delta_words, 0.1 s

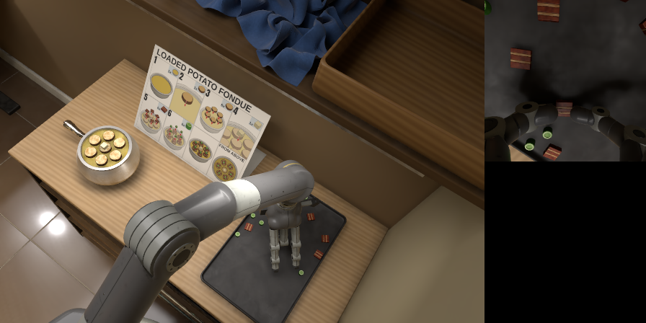R 192 1110 410, 1 100 -7, 16 -7 -98, 15, tips 0 -21 158, 30 121 160, 0 16 160, -30 122 160. Base. Camera 1923, 7 87 50, 100 -8 0

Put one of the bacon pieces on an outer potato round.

R left 5 up 16 away 2 close 15t500503499i500497502m500498499r500497503 B500500500
